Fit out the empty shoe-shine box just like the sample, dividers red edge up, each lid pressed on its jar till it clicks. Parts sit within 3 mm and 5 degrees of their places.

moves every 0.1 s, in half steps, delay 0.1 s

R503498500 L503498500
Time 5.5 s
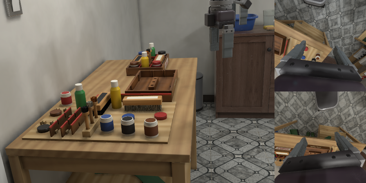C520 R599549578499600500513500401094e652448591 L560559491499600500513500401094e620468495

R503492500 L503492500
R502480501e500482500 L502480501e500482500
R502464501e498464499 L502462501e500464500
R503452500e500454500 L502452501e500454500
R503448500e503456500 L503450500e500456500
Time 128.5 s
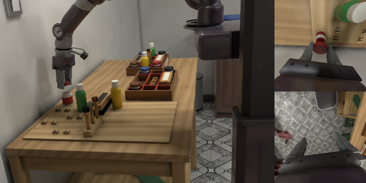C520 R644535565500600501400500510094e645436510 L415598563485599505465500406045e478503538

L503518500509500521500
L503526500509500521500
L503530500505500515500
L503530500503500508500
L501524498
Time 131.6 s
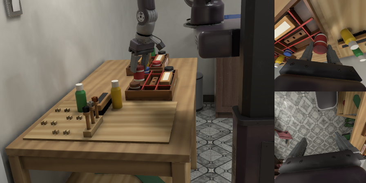C520 R644535565500600501400500510094e645435511 L494588566478595521423496436045e513465550

L597530504504520495500
L572534502502514494500
L547530501501510496500
L524516500
L508504499
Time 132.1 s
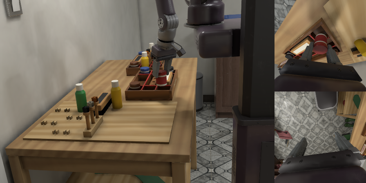C520 R644536565500600501400500509094e645435511 L518596568485595526413499450045e522473560

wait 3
L501498498
hold
L498500499
hold
hold
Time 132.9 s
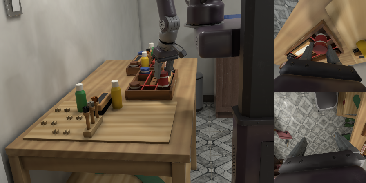C520 R644536565500600501400500510094e645435511 L519597568485595526413500451045e522474561

hold
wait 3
Re499512492 L503520500
L504542501
L503544500
L500532500
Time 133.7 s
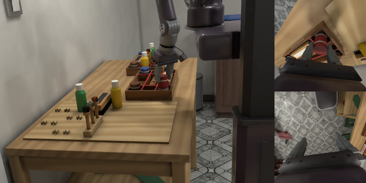C520 R644536565500600501400500510094e645437509 L519602568485595526413500451045e522479563

L500526500
L501518498
L503508497
L501502498500500500510
hold
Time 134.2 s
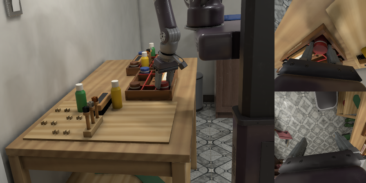C520 R644535565500600501400500510094e645437510 L519608568485595526413500451045e521486565

hold
hold
hold
hold
L500470497
